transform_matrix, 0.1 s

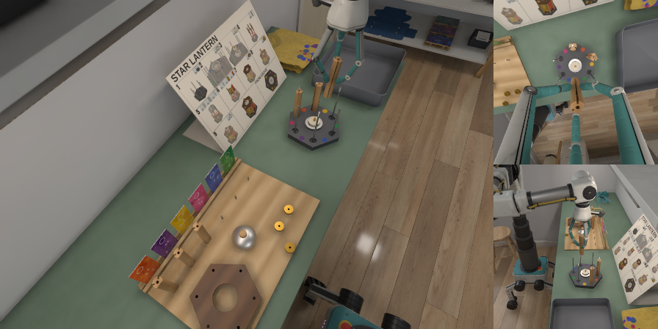R 432 -502 227, -1 1 -100, -69 -72 0, 16, tips 0 -14 199, 13 8 200, -12 8 199. Base. Camera 312 67 706, 33 -41 -85, -86 -51 -8
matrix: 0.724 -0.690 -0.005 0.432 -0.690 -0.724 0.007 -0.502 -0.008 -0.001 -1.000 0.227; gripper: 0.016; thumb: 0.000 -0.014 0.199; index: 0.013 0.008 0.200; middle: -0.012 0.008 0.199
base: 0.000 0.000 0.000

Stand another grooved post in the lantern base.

matrix: 0.778 -0.628 -0.004 0.418 -0.628 -0.778 0.003 -0.551 -0.005 0.000 -1.000 0.227; gripper: 0.001; thumb: 0.000 0.001 0.193; index: -0.008 -0.004 0.191; middle: 0.009 -0.004 0.190
